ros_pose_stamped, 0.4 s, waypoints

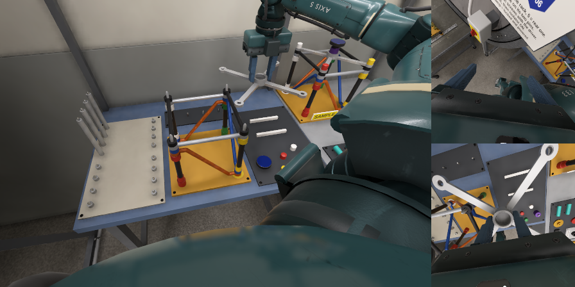R 400 -508 251, 0 0 -100, -50 -86 0, 41. L 108 322 525, 54 -2 -84, 9 -99 8, 110. Base. Head -42 48. Camera 88 -53 555, 50 -45 -74, -67 -74 0
right_pose: {position: {x: 0.4000, y: -0.5084, z: 0.2512}, orientation: {x: 0.965, y: -0.261, z: 0.001, w: 0.001}}
right_gripper: {position: 0.0415}
left_pose: {position: {x: 0.1076, y: 0.3215, z: 0.5247}, orientation: {x: 0.958, y: 0.056, z: 0.279, w: 0.026}}
left_gripper: {position: 0.1100}
base: {forward: 0.0000, left: 0.0000, turn_left: 0.000}
head: {pan: -0.733, tilt: 0.838}

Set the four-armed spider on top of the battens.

right_pose: {position: {x: 0.4284, y: -0.3456, z: 0.2668}, orientation: {x: 0.966, y: -0.260, z: -0.001, w: -0.001}}
right_gripper: {position: 0.0318}
left_pose: {position: {x: 0.1075, y: 0.3218, z: 0.5246}, orientation: {x: 0.958, y: 0.056, z: 0.279, w: 0.026}}
base: {forward: 0.0001, left: 0.0000, turn_left: 0.000}
head: {pan: -0.730, tilt: 0.838}
